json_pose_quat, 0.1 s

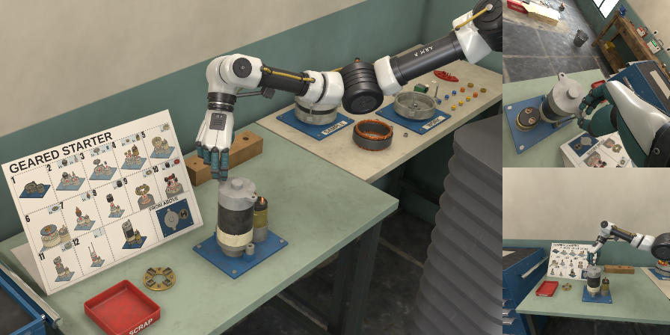R 553 -406 207, 0 0 -100, 62 79 0, 13, tips 15 33 124, 24 62 126, 6 60 125, -10 42 58, -22 41 52. Base. Camera 1203 754 1107, -44 -70 -56, -86 50 5
{"arm": {"position": [0.553, -0.406, 0.207], "rotation": [0.002, -0.327, -0.945, 0.001], "gripper": 0.013, "thumb": [0.015, 0.033, 0.124], "index": [0.024, 0.062, 0.126], "middle": [0.006, 0.060, 0.125], "ring": [-0.010, 0.042, 0.058], "little": [-0.022, 0.041, 0.052]}, "base": [0.000, 0.000, 0.000]}

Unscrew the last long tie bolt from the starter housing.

{"arm": {"rotation": [-0.001, -0.497, -0.868, 0.004], "gripper": 0.016, "thumb": [0.015, 0.031, 0.124], "index": [0.023, 0.062, 0.126], "middle": [0.006, 0.062, 0.126], "ring": [-0.010, 0.041, 0.064], "little": [-0.022, 0.040, 0.056]}}
